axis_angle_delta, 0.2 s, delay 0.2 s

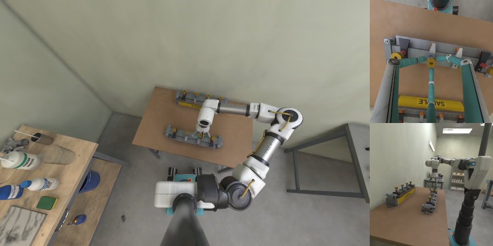R 379 -108 106, 0 0 -100, 55 84 0, 33, tips 0 -22 199, 20 11 200, -20 11 199. Base. Camera 57 -7 1031, 41 1 -91, 2 -100 0

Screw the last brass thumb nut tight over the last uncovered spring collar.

position: -0.1 0.0 0.0; rotation: 0.01 -0.08 1.00 4.9; gripper: 3.2; thumb: 0.0 0.0 0.0; index: -0.1 0.0 0.0; middle: 0.0 0.0 0.0
base: 0.0 0.0 0.0
